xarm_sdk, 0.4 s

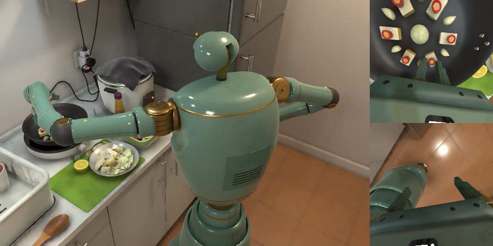R 182 -321 711, 0 0 -100, 0 -100 0, 110. L 424 604 954, 3 -5 -100, -85 -53 0, 22. Base. Camera -798 551 1869, 71 -33 -61, -41 -91 1
right.set_servo_cartesian([181.8, -320.6, 710.9, 180.0, 0.0, 0.0])
right.set_gripper_position(850)
left.set_servo_cartesian([423.7, 603.7, 954.2, 179.8, -3.3, -58.3])
left.set_gripper_position(169)
base.move(0.0, 0.0, 0.0)

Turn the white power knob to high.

right.set_servo_cartesian([181.9, -320.8, 710.8, 180.0, 0.0, 0.0])
left.set_servo_cartesian([422.9, 604.6, 971.0, 179.9, -3.3, -58.2])
left.set_gripper_position(166)
base.move(0.0, 0.1, 0.0)
